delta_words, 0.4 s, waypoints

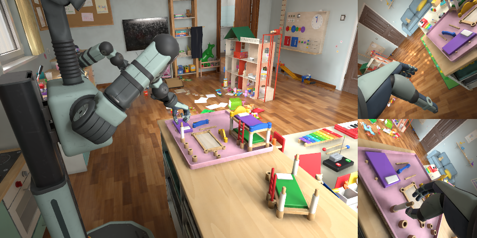R -17 454 963, 0 100 1, 85 0 52, 28, tips 13 19 105, 20 60 105, 5 60 105, -8 34 55. L -244 368 1233, -1 100 0, -87 -1 -49, 81, tips 13 10 103, 18 -89 104, 3 -89 105, -11 -90 102. Base. Camera 572, -3 42 91, 100 6 0

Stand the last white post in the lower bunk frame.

R down 34 tipaway 0 close 1t500499500i500499500m500500500r500500499 L right 0 B500500500
